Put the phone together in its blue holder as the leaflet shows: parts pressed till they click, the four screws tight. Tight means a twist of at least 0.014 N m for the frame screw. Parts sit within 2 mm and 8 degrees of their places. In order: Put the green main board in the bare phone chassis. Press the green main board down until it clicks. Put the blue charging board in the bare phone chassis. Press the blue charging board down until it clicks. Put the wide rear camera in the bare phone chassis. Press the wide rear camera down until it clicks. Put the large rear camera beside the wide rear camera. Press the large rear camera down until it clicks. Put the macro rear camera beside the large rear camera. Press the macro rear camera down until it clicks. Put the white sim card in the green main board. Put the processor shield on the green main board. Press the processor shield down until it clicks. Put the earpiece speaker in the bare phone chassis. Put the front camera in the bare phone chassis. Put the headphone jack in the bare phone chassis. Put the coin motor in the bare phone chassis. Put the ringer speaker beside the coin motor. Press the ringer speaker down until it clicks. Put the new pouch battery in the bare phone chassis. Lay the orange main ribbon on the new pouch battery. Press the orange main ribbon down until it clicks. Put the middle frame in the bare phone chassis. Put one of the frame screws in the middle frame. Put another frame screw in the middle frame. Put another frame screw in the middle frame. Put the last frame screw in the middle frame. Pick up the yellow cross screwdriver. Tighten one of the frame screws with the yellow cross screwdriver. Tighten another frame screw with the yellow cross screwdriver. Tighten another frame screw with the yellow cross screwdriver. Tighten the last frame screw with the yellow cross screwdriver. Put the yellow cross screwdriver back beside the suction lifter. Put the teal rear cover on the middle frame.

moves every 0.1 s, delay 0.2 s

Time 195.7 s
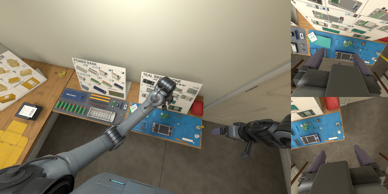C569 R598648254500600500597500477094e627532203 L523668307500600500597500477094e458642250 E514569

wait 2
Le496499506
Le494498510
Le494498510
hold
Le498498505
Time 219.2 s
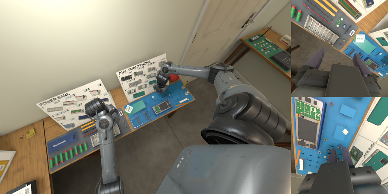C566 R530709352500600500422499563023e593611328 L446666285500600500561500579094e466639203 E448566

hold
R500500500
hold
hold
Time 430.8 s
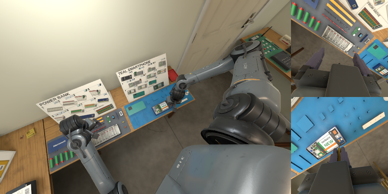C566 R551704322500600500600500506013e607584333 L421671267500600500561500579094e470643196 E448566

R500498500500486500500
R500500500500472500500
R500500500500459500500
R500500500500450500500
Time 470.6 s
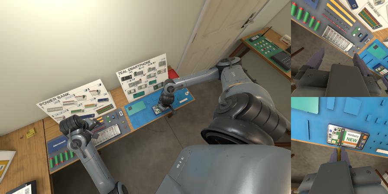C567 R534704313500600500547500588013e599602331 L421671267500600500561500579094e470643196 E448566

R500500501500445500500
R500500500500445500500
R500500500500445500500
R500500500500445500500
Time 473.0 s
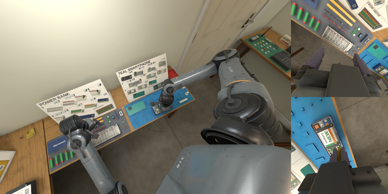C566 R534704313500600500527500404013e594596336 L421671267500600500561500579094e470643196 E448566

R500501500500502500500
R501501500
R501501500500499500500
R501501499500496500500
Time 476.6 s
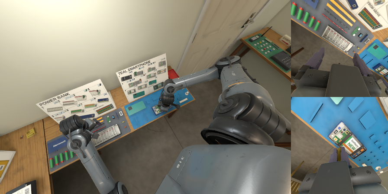C566 R534705313500600500534500594013e599602331 L421671267500600500561500579094e470643196 E448566

R500501500500554500500
R500501500500548500500
R500501500500539500500
R500500500500520500500
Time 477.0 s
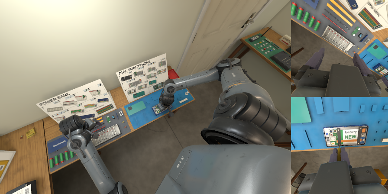C566 R534705313500600500591500541013e600604329 L421671267500600500561500579094e470643196 E448566

R500500500500503500500
R500498500500497500500
R500497500500496500500
R500498500500486500500
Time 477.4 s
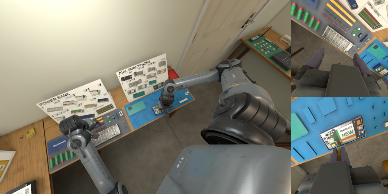C567 R534704313500600500596500527013e600604329 L421671267500600500561500579094e470643196 E448566

R500499500500472500500
R500500500500459500500
R500500500500450500500e496494505
R501500500500446500500
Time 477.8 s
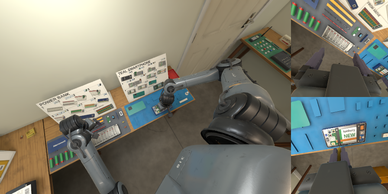C567 R534704313500600500579500562013e600603330 L421671267500600500561500579094e470643196 E448566

R500500501500445500500
R500500500500445500500
R500500500500445500500
R500500501500445500500
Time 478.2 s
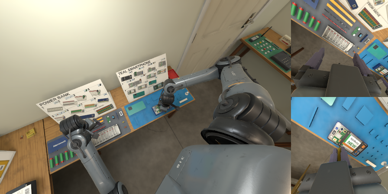C566 R534704313500600500507500600013e598601331 L421672267500600500561500579094e470643196 E448566

R500500501500445500500
R500500500500445500500
R500500500500445500500
R499500500500445500500
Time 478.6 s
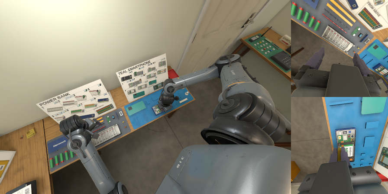C566 R534704313500600500431500572013e598600332 L421672267500600500561500579094e470643196 E448566

R499500500500445500500
R499500500500445500500
R500499500500445500500
R500499500500445500500
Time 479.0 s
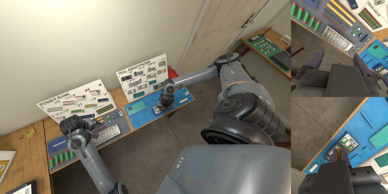C566 R534704313500600500400500496013e597599333 L421672267500600500561500579094e470643196 E448566

R500500500500445500500
R500500500500445500500
R500500500500445500500
R500500500500445500500
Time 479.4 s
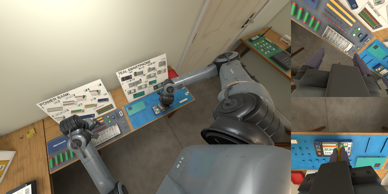C566 R534704313500600500444500417013e596598334 L421672267500600500561500579094e470643196 E448566

R500500499499446500500
R499500499499452500500
R500500500500462500500e497497503
R500500500500479500500
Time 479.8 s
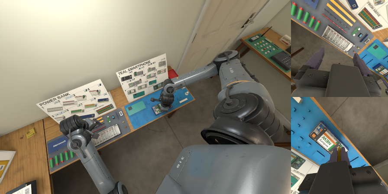C567 R534704313500600500517500401013e595597335 L421672267500600500561500579094e470643196 E448566

R500501500500495500500
R500502500500502500500
R500503500
R500502500500500500500
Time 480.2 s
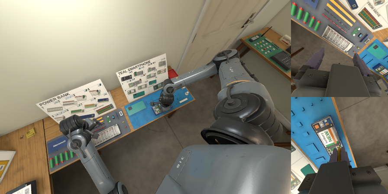C566 R534704313500600500526500404013e594597335 L421671267500600500561500579094e470643196 E448566

hold
hold
R501501500500502500500
hold
R501501501500499500500
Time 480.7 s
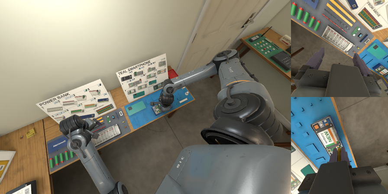C566 R534704313500600500527500404013e594597335 L421671267500600500561500579094e470643196 E448566

R501501501500497500500
R501501501501500500500
R501501501501503500500
R501500501500500500500
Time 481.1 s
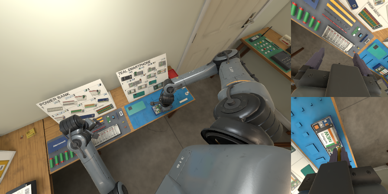C567 R534704313500600500528500404013e595596335 L421671267500600500561500579094e470643196 E448566

R501500501500497500500
R501500501500499499500
R500500500501503499500
R500500500501502500500
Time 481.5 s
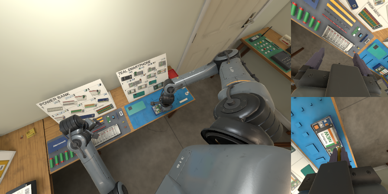C567 R534705313499600499528500404013e595596335 L421671267500600500561500579094e470643196 E448566

R500500500500499500500
hold
hold
R499500500500514500500
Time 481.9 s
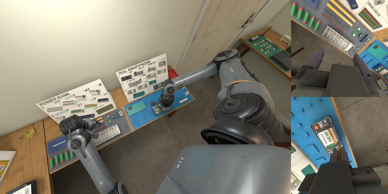C567 R534705313500600500527500404013e595597335 L421671267500600500561500579094e470643196 E448566

R499500500500530500500
R500500500501542500500
R500500500501551500500
R500500501500555500500
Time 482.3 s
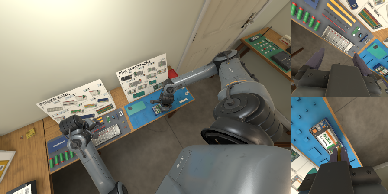C566 R534705313500600500487500401013e595597335 L421671267500600500561500579094e470643196 E448566

R500500501500555500500
R500500501500555500500
R500500500500555500500
R500501500501555500500
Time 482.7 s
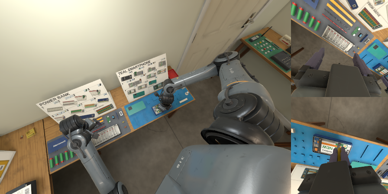C566 R534705313500600500424500435013e596599334 L421671267500600500561500579094e470643196 E448566

R500501500501555500500
R500501500500555500500e501501499
R500501500500555500500
R500501500500556500500
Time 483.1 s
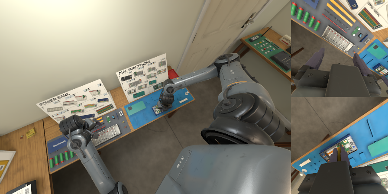C567 R534705313500600500403500523013e597600333 L421671267500600500561500579094e470643196 E448566

R501501500500556500500
R501501500500555500500
R500501500501555500500
R500501500501556500500
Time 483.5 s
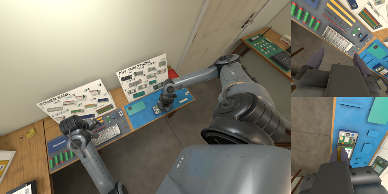C567 R534705313500600500444500583013e598601332 L421672267500600500561500579094e470643196 E448566

R500501500500555500500
R500501500500555500500
R500501500500555500500
R500501500500555500500e501501499
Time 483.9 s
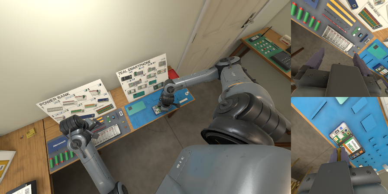C567 R534705313500600500525500597013e599603330 L421672267500600500561500579094e470643196 E448566

R500501500500555500500
R500501500500549500500
R500501500501539500500
R500500500
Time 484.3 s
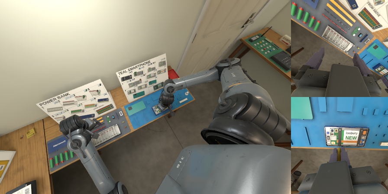C566 R534705313500600500588500547013e600604329 L421672267500600500561500579094e470643196 E448566

R500500500500502500500
R500498500
R500497500500497500500
R500498500500486500500
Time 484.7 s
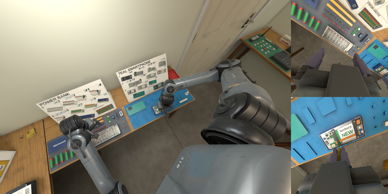C567 R534705313500600500597500525013e600604329 L421672267500600500561500579094e470643196 E448566

R500499500500472500500
R500500500500458500500
R500500500500449500500
R500500500500446500500
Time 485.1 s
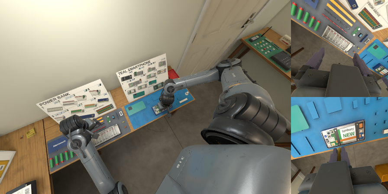C566 R534704313500600500585500553013e600603330 L421672267500600500561500579094e470643196 E448566

R500500501500446500500
R501500501500446500500
R501500500500445500500
R500500500500445500500
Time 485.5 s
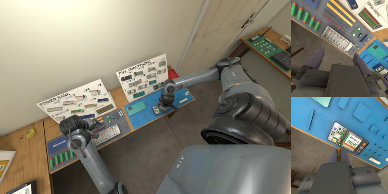C566 R534704313500600500519500598013e599601331 L421672267500600500561500579094e470643196 E448566

R500500500500445500500
R499500501500445500500
R500500500500445500500
R499500500500445500500
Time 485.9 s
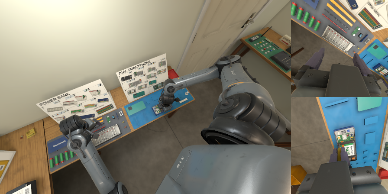C567 R534704313500600500432500573013e598600332 L421672267500600500561500579094e470643196 E448566

R500500500500445500500
R499500500500445500500
R500500500500445500500
R499500500500445500500
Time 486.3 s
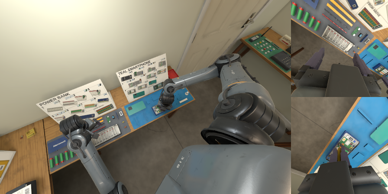C566 R534704313500600500400500508013e597599333 L421672267500600500561500579094e470643196 E448566

R500499500500445500500e496495504
R500499500500445500500
R500500500500445500500
R500500499500445500500
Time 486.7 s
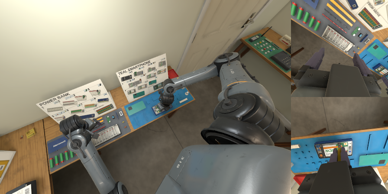C567 R534704313500600500427500431013e596598334 L421672267500600500561500579094e470643196 E448566

R499500499500446500500
R500500500500452500500
R500500500499461500500
R500500500499479500500
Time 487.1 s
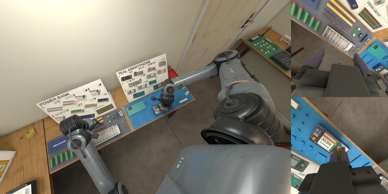C567 R534704313500600500509500400013e595597335 L421672267500600500561500579094e470643196 E448566

R500501500500496500500
R500502500
R500503500
hold
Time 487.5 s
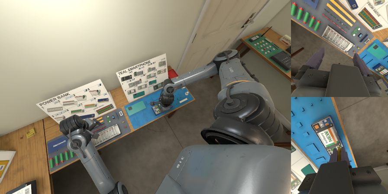C566 R534704313500600500526500403013e595597335 L421672267500600500561500579094e470643196 E448566

hold
hold
R501501500500502500500
hold
R501501500500499500500
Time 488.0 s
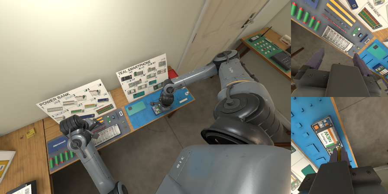C566 R534705313500600500525500403013e595597335 L421672267500600500561500579094e470643196 E448566

R501501500500497500500
R502501500500500500500
R502501500500503499500
R501501500500501499500
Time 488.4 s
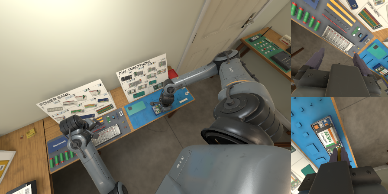C566 R534705313499600500525500403013e595597335 L421672267500600500561500579094e470643196 E448566

R501501500500497500500
R501501500500499500500
R500500500501503499500
R500500500501502499500
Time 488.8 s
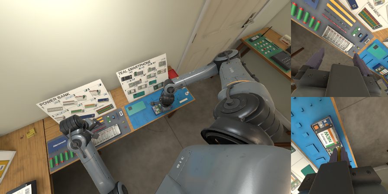C566 R534705313500600500525500403013e595597335 L421672267500600500561500579094e470643196 E448566

R500500500500499500500
hold
hold
hold
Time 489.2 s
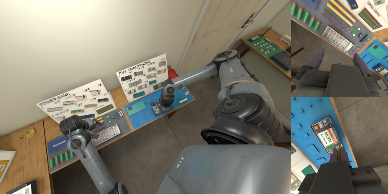C567 R534705313500600500525500403013e595597335 L421672267500600500561500579094e470643196 E448566

R500500500500514500500
R500500500500529500500
R500500500500542500500
R500500501500550500500
R500500501500554500500
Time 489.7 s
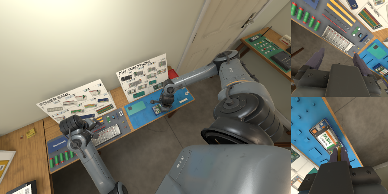C566 R534705313500600500486500401013e595598334 L421672267500600500561500579094e470643196 E448566

R500500501500555500500
R500500500500555500500
R500500500500555500500
R500501500500555500500e500501500
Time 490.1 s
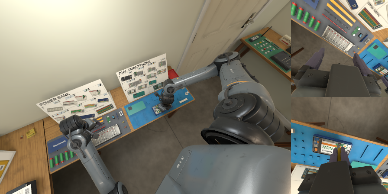C567 R534705313500600500418500443013e597599333 L421672267500600500561500579094e470643196 E448566

R500501500500555500500
R500501500500555500500
R500501500500555500500
R500501500500555500500
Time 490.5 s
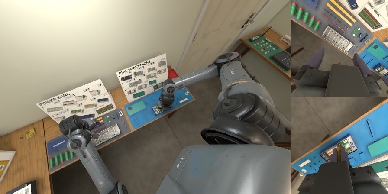C566 R534705313500600500401500513013e597599333 L421671267500600500561500579094e470643196 E448566

R500501500500555500500
R500501500500555500500
R500501500500555500500
R500501500500555500500
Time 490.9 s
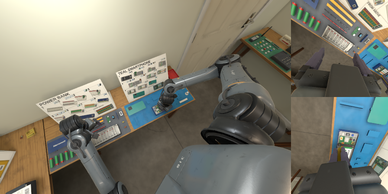C566 R534705313500600500444500583013e598601332 L421671267500600500561500579094e470643196 E448566

R500501500500555500500
R500501500500555500500
R500501500500555500500
R500501500500555500500
